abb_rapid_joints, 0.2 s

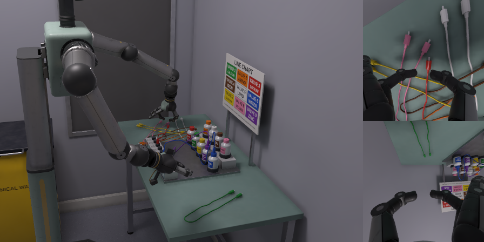R joints 39 102 -106 113 36 5 -16, 421 -505 228, 86 20 -47, -23 97 -1, 24, tips 0 -22 129, 23 99 132, 0 20 131, -23 102 129. L joints 71 24 -111 38 -65 -3 -98, 617 387 47, -2 24 -97, 88 -46 -14, 23, tips 0 21 129, 23 -102 129, 0 -20 131, -23 -102 129. Torso joints 929. Base. Camera -58 -1771 993, 31 87 -39, 95 -32 3
T_ROB_R: MoveAbsJ [39.5,102.3,-105.8,112.5,35.6,5.0,-15.9], vmax, fine, tool0;
T_ROB_R: g_MoveTo 23.9;
T_ROB_R: Set_thumb [0.0,-21.6,128.7];
T_ROB_R: Set_index [23.0,99.2,132.2];
T_ROB_R: Set_middle [0.0,20.0,130.9];
T_ROB_R: Set_ring [-23.0,102.4,129.3];
T_ROB_L: MoveAbsJ [71.5,23.7,-110.5,38.5,-64.9,-2.6,-98.3], vmax, fine, tool0;
T_ROB_L: g_MoveTo 23.5;
T_ROB_L: Set_thumb [0.0,21.4,129.2];
T_ROB_L: Set_index [23.0,-102.4,129.0];
T_ROB_L: Set_middle [0.0,-19.7,130.9];
T_ROB_L: Set_ring [-23.0,-102.1,129.4];
Set_torso [928.6];
Set_base [0.0,0.0,0.0];

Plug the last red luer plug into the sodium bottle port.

T_ROB_R: MoveAbsJ [39.5,102.4,-105.9,112.6,35.8,5.1,-16.0], vmax, fine, tool0;
T_ROB_R: g_MoveTo 23.8;
T_ROB_R: Set_thumb [0.0,-21.4,128.7];
T_ROB_R: Set_index [23.0,103.3,128.2];
T_ROB_R: Set_middle [0.0,20.1,130.8];
T_ROB_R: Set_ring [-23.0,101.5,129.6];
T_ROB_L: MoveAbsJ [67.5,16.2,-113.5,23.0,-62.1,3.4,-103.2], vmax, fine, tool0;
T_ROB_L: g_MoveTo 23.1;
T_ROB_L: Set_thumb [0.0,21.3,129.2];
T_ROB_L: Set_index [23.0,-102.3,129.2];
T_ROB_L: Set_middle [0.0,-19.5,130.8];
T_ROB_L: Set_ring [-23.0,-102.1,129.3];
Set_base [0.1,-0.1,0.0];
